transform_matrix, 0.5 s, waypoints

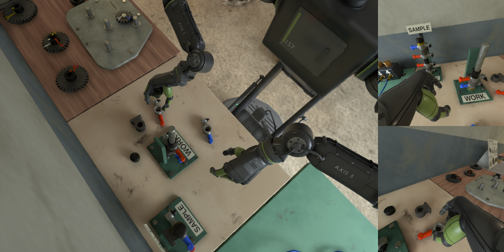R 510 -204 58, 43 25 -87, 49 -87 0, 27, tips 15 18 124, 16 76 125, 6 43 74, -10 40 66, -21 39 59. L 492 90 137, 11 -47 -88, -98 -21 -1, 30, tips 15 -15 124, 15 -78 125, 6 -43 74, -10 -40 66, -21 -39 60. Camera 688 134 796, -27 -26 -93, -78 62 6
right matrix: 0.754 0.493 0.434 0.510 0.425 -0.870 0.250 -0.204 0.501 -0.003 -0.865 0.058; gripper: 0.027; thumb: 0.015 0.018 0.124; index: 0.016 0.076 0.125; middle: 0.006 0.043 0.074; ring: -0.010 0.040 0.066; little: -0.021 0.039 0.059
left matrix: 0.185 -0.977 0.109 0.492 -0.856 -0.214 -0.471 0.090 0.484 -0.007 -0.875 0.137; gripper: 0.030; thumb: 0.015 -0.015 0.124; index: 0.015 -0.078 0.125; middle: 0.006 -0.043 0.074; ring: -0.010 -0.040 0.066; little: -0.021 -0.039 0.060

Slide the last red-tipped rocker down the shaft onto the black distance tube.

right matrix: 0.726 0.548 0.415 0.505 0.473 -0.837 0.276 -0.203 0.499 -0.004 -0.867 0.027; thumb: 0.015 0.017 0.124; little: -0.022 0.039 0.059
left matrix: 0.185 -0.977 0.109 0.492 -0.855 -0.215 -0.472 0.090 0.484 -0.006 -0.875 0.137; thumb: 0.015 -0.016 0.124
